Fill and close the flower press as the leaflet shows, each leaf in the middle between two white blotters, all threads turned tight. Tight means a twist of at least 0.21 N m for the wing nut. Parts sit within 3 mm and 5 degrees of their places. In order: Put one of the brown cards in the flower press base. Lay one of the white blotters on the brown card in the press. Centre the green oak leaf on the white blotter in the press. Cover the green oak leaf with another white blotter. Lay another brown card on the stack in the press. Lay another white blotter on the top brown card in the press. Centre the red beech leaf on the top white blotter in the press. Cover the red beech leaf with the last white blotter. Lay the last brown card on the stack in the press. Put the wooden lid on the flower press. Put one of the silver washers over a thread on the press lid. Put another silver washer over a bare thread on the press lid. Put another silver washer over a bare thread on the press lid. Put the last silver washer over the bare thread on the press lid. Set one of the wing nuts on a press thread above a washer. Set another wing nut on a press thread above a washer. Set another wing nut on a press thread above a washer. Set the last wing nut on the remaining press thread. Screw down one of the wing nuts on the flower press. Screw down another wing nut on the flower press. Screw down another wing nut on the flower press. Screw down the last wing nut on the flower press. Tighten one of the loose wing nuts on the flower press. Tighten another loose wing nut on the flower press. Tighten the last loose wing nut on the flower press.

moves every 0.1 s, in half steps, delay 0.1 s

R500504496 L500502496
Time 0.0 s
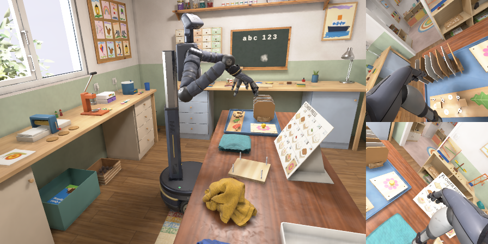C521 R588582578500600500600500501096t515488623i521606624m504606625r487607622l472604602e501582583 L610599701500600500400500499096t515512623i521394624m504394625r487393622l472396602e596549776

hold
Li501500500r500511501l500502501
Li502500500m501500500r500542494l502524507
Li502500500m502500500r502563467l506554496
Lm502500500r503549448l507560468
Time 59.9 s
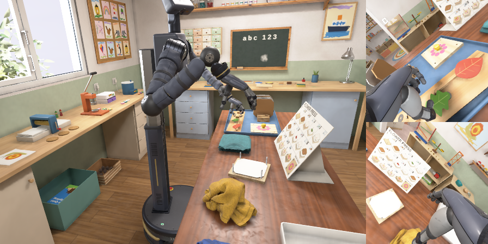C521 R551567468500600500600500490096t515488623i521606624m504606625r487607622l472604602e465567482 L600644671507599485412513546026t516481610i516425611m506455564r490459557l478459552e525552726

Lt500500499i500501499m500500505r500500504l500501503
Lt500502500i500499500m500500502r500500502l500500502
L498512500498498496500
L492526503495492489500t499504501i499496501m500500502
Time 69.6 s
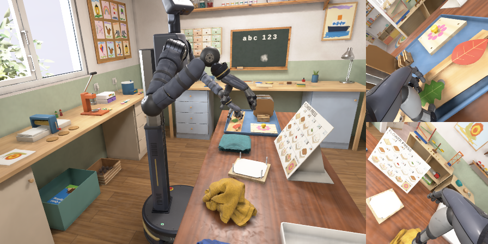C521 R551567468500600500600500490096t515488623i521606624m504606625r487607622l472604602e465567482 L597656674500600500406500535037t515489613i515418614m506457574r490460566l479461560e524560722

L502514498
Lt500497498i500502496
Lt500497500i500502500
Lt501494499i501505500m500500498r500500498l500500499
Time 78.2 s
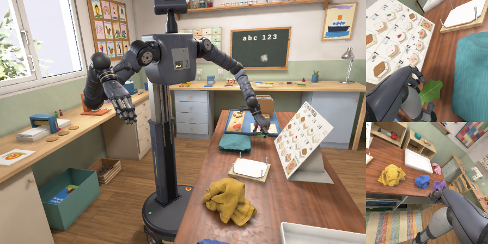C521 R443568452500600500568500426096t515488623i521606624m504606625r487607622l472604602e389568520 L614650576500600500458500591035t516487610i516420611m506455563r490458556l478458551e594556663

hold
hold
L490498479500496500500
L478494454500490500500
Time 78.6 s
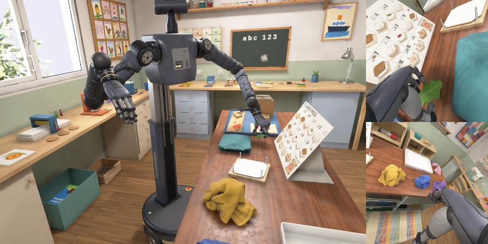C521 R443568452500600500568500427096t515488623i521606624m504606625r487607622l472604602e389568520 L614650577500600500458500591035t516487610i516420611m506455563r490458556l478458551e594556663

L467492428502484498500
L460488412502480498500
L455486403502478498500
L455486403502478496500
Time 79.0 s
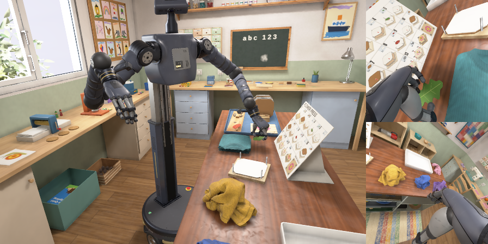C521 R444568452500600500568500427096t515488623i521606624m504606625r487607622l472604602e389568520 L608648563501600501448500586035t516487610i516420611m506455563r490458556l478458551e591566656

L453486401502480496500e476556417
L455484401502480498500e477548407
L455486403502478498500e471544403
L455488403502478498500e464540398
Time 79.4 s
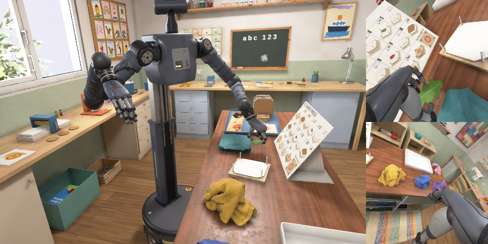C521 R443568452500600500568500427096t515488623i521606624m504606625r487607622l472604602e389568520 L598644542502600503435499576035t516487610i516420611m506455563r490458556l478458551e585578639

L453486403500478498500e460530394
L455484403500478496500
L455486403502480496500
L455488403502480498500
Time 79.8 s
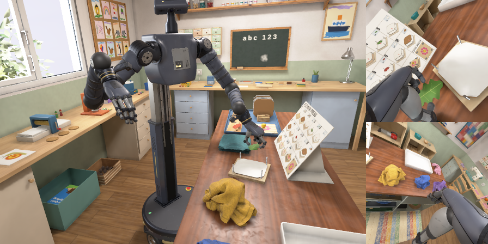C521 R443567452500600500568500427096t515488623i521606624m504606625r487607622l472604602e389567520 L588640521503600504424500565035t516487610i516420611m506455563r490458556l478458551e576585616

L457492407502480498500
L460500416502480498500
L468520435500486498500
L480540456500490498500e467484443
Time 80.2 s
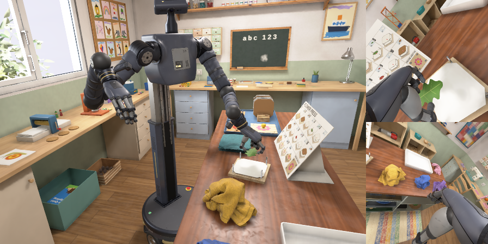C521 R443568452500600500568500427096t515488623i521606624m504606625r487607622l472604602e389567520 L579639501503600507415499552035t516487610i516420611m506455563r490458556l478458551e565584592

L492546479e487486465
L503540492e500488482
L508526501e503492492
hold
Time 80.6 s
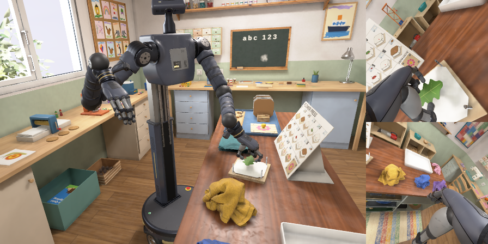C521 R442568452501600500568500426096t515488623i521606624m504606625r487607622l472604602e389567519 L574646495504600507413500549035t516487610i516420611m506455563r490458556l478458551e561581584

L514508501
hold
L514510501
L512518499498500504500
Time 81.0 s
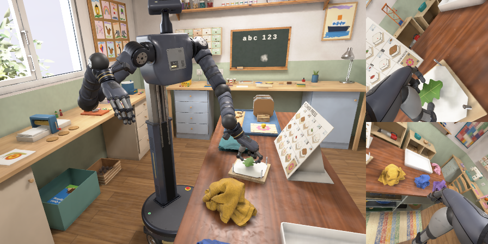C521 R442568452500600500568499427096t515488623i521606624m504606625r487607622l472604602e389566518 L575647495504600507413500549035t516487610i516420611m506455563r490458556l478458551e562581584

L508524497496500504500e495498491
L504528496e497494490
L504524496498500502500e495494487
L502522496e493494489
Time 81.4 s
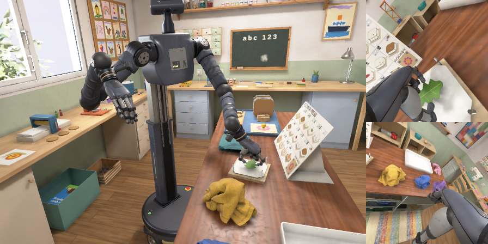C521 R444567453500600500568500427096t515488623i521606624m504606625r487607622l472604602e389566518 L577651495502600505413500548035t516487610i516420611m506455563r490458556l478458551e563580583

L500518498e495496489
L500512500
Lt500493499r500499500
Lt500495500i500505500m500501502r500500502l500501501
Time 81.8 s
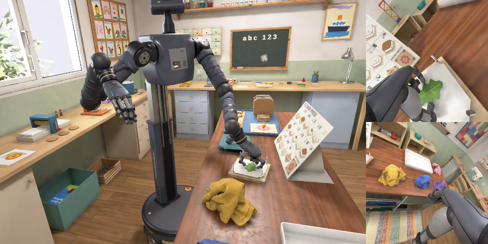C521 R443568452500600500568500427096t515488623i521606624m504606625r487607622l472604602e389567519 L577654495502600504413499549035t516487610i516420611m506455563r490458556l478458551e563579582

L504504498t500500504i500499505m500502507r500502506l501502505e501494492
L506502499t500504506i500496506m500501507
L506500499t499505505i499494505m500500506r500501507
L506500501t498505504i500493505m500500505l500500502
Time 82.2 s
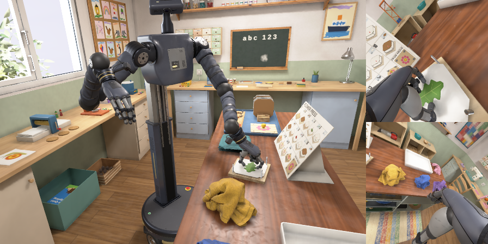C521 R442568452500600500568499427096t515488623i521606624m504606625r487607622l472604602e389566518 L577653495502600504413500549035t516487614i515420616m506457569r490459561l478460555e564578582

L510494501t500502502i500494504m500500504r500501503
L508480501i500496502r500500502l500500502
L504464498t501501501i500499500r500500501
L502448498i500502499
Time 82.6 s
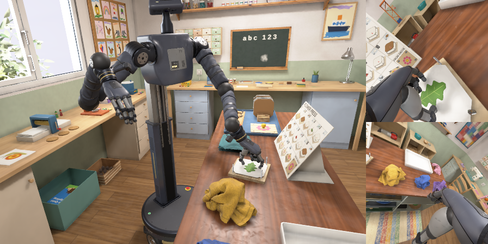C521 R443568452500600500568500427096t515488623i521606624m504606625r487607622l472604602e389566518 L577650495502600504413499548043t515492618i515411621m506456574r490460566l478460557e566578583

L502444498l500500501
L500454498
L500470498
L500486498l501501501
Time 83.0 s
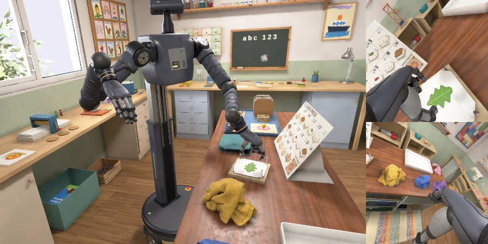C521 R443567453500600500568500427096t515488623i521606624m504606625r487607622l472604602e389566518 L578639495502600504413500548043t515493619i515413620m506456574r490460566l478460559e570577585

hold
hold
hold
hold
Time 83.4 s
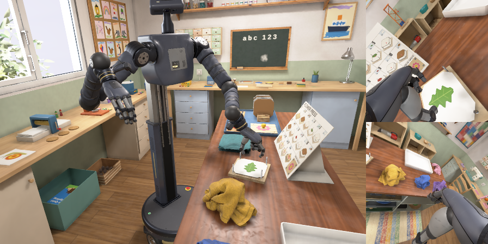C521 R443568452500600500568500427096t515488623i521606624m504606625r487607622l472604602e389566518 L577637495502600504413499548043t515493619i515413620m506456574r490460566l479461560e570577586

hold
L506506499
L508506499
hold
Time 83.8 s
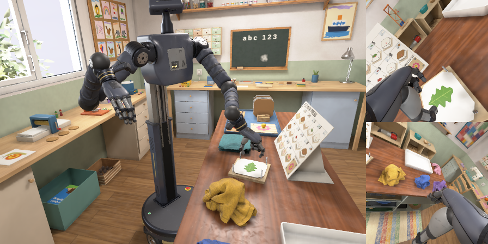C521 R443568452500600500568500427096t515488623i521606624m504606625r487607622l472604602e389566518 L577637495502600504413499549043t515493619i515413620m506456574r490460566l479461560e570577586

hold
hold
hold
Lm500500501
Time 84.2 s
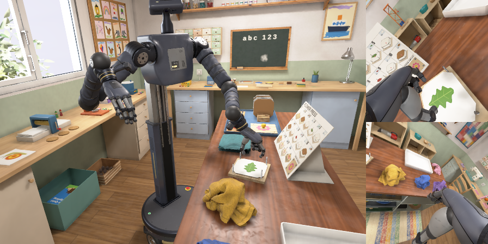C521 R443568453500600500568500427096t515488623i521606624m504606625r487607622l472604602e389566518 L578637495502600504413499548043t515493619i515413620m506456574r490460566l479461560e571577586

Lt500504502i502495503m499499511
Lt502511505i505487506m499490532
Lt499516504i505484504m499461546
Lt499514502i506492502m501441536
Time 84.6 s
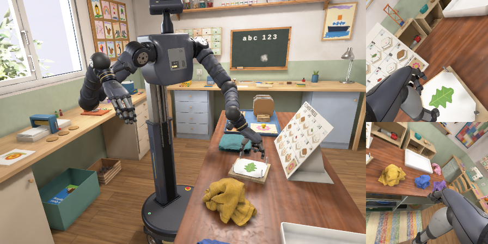C521 R443568452500600500568500427096t515488623i521606624m504606625r487607622l472604602e389566518 L577637495502600504413499548068t516504623i519399625m505444610r490460566l479461560e571577586

Lt500508500i504495499m501457516
Lt500503499m501476501
Lm500490499
hold
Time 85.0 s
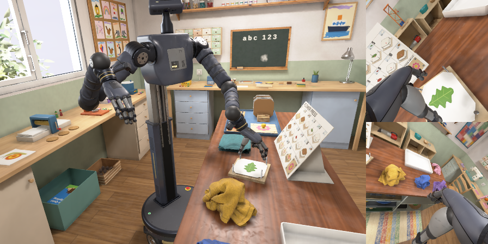C521 R443568453500600500568500427096t515488623i521606624m504606625r487607622l472604602e389566518 L577637495502600504413499549096t516512623i523394624m506398625r490460566l479461560e571577586

L506504503t500492501i500503501m500504500
L518500518500494500500t500483502i500511501m500512500e506498503
L535496538500488500500t500483501i500511501m500512500
L552492559500480500500t500487500i501511500m500512500
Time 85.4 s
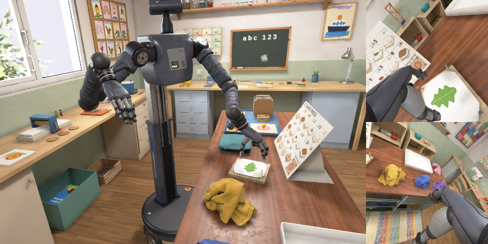C521 R443568452500600500568500427096t515488623i521606624m504606625r487607622l472604602e389566518 L580636497502600504411500546082t515500624i523403626m506403625r490460566l479461560e572577587

L565490577500474500500t500488500i501511500m500512500
L572486583500472500500t500486500i500511500m500512500
L574484584500472500500t500486500i500511500m500512500e533500557
L572486583500472500500t500489500i500511500m500512500e531496557
